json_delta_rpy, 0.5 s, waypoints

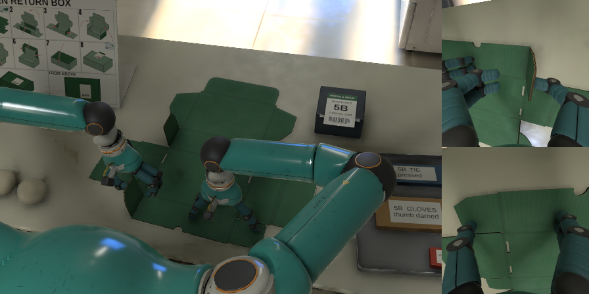R 419 -102 16, 0 0 -100, 7 100 0, 126, tips 0 -76 145, 12 75 146, -12 75 146. L 428 101 56, -2 -23 -97, 7 97 -24, 47, tips 0 33 130, 12 -31 131, -12 -31 131. Base. Camera -245 -333 1061, 63 21 -75, 25 -97 -6

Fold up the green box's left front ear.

{"right": {"position": {"x": -0.9, "y": -0.1, "z": -17.8}, "rotation": {"roll": -0.5, "pitch": 0.6, "yaw": 0.0}, "grip": 0.94, "thumb": {"thumb_x": 0.0, "thumb_y": 17.0, "thumb_z": 5.1}, "index": {"index_x": 0.0, "index_y": -9.1, "index_z": 4.2}, "middle": {"middle_x": 0.0, "middle_y": -6.0, "middle_z": 3.0}}, "left": {"position": {"x": -2.2, "y": -47.7, "z": -18.7}, "rotation": {"roll": -6.8, "pitch": 0.6, "yaw": 0.0}, "grip": 0.18, "thumb": {"thumb_x": 0.0, "thumb_y": -12.0, "thumb_z": -3.8}, "index": {"index_x": 0.0, "index_y": 9.9, "index_z": -3.9}, "middle": {"middle_x": 0.0, "middle_y": 9.9, "middle_z": -3.9}}, "base": {"forward": 0.0, "left": 0.1, "turn_left": 0.0}}
